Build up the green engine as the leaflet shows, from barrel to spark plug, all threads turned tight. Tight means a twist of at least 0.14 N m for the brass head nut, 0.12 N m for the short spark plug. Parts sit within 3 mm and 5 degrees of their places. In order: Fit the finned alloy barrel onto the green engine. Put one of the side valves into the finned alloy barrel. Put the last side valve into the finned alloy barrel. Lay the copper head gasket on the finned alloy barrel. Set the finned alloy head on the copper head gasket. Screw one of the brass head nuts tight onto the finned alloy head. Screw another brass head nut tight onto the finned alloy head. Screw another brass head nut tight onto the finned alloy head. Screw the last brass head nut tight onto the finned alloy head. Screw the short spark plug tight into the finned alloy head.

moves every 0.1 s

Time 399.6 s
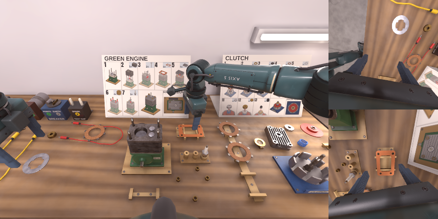C540 R529609357500600500486500599084e581539305 L409586310500600500504500600084e364538251 E500540

R508519508501517500500
R505511505500511500500
R503508502500507500500e497499501
R502505502500504500500e499498500
R501502502500502500500
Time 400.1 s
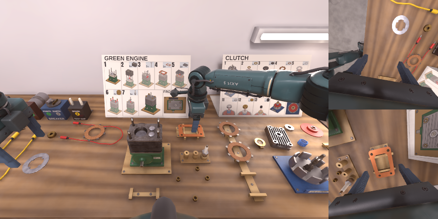C540 R531614359500600500503500600084e581541306 L409586310500600500504500600084e364538251 E500540

R501501500500501500500
hold
R500500500
hold
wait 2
R499510499
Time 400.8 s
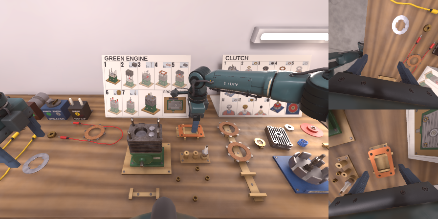C540 R531614359500600500503500600084e581542306 L409586310500600500504500600084e364538251 E500540

R498520499
R499523499
R499519500500499500500
R500514499
R500509500
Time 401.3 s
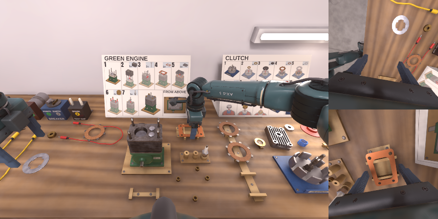C540 R531624359500600500502500600084e579547306 L409586310500600500504500600084e364538251 E500540

R500505500
R500503500
R500502500
hold
hold
R500500500500500500485
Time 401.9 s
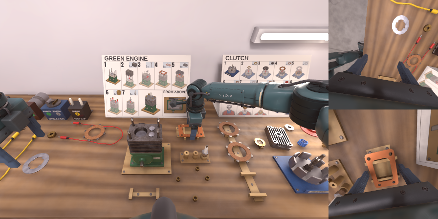C540 R531626359500600500502500600084e579548306 L409586310500600500504500600084e364538251 E500540

hold
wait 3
R500500500500500500497
hold
hold
R499489499
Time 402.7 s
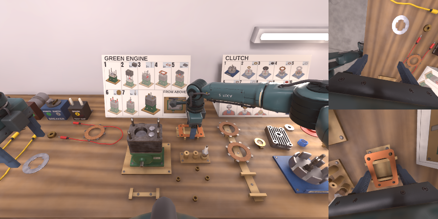C540 R531625359500600500502500600072e579548306 L409586310500600500504500600084e364538251 E500540

R496476497
R491463493
R487455489
R484450487
R482449486
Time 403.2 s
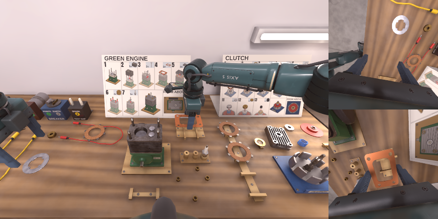C540 R525603354500600500502500600072e580538306 L409586310500600500504500600084e364538251 E500540

R482449485
R482449485
R479452483
R474457479
R467469473e484479499
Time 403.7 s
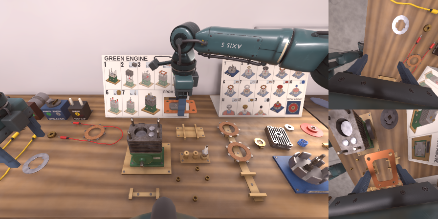C540 R513578345500600500502500600072e577525305 L409586310500600500504500600084e364538251 E500540

R462480469e480483500
R460491467e477489501
R462498469
R470501476500500501500
R479503483
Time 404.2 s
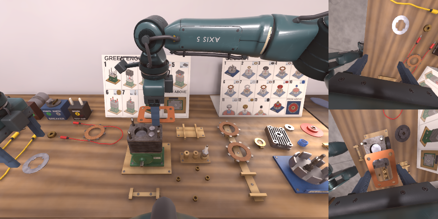C540 R495575331500600500502500600072e565519306 L410586310500600500504500600084e364538251 E500540

R488505489
R493505494
R496504497
R498502499
R499501500
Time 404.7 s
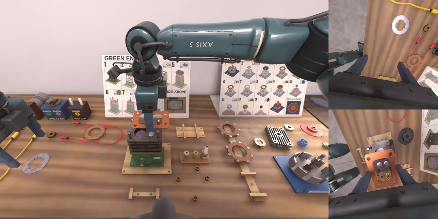C540 R491577328500600500502500600072e563520306 L409586310500600500504500600084e364538251 E500540

R500500500
hold
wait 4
R494504500
R488507500
R487509500
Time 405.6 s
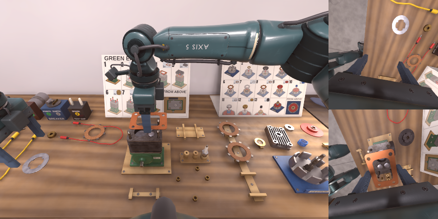C540 R488579328500600500502500600072e560521307 L409586310500600500504500600084e364538251 E500540

R489508500
R493506500
R497505500
R500505500
R500506500
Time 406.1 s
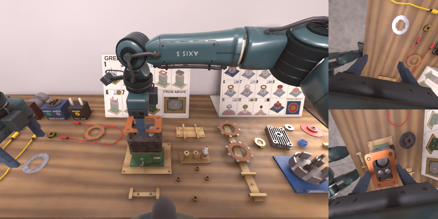C540 R485582328500600500502500600072e557522308 L409586310500600500504500600084e364538251 E500540

R500504500
hold
hold
hold
R500506500
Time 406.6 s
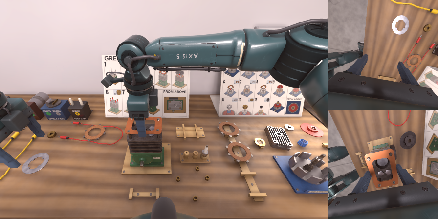C540 R485583328500600500502500600072e557523308 L409586310500600500504500600084e364538251 E500540

R500512500
R500513500
R500510500
R500508500
R500506500
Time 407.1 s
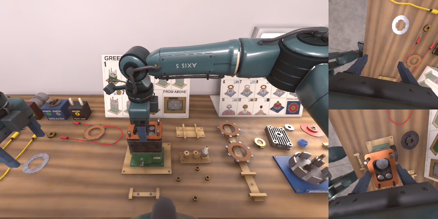C540 R485589328500600500502500600072e557526308 L409586310500600500504500600084e364538251 E500540

R500503500
R500502500
hold
R500501500499500500509
hold
hold
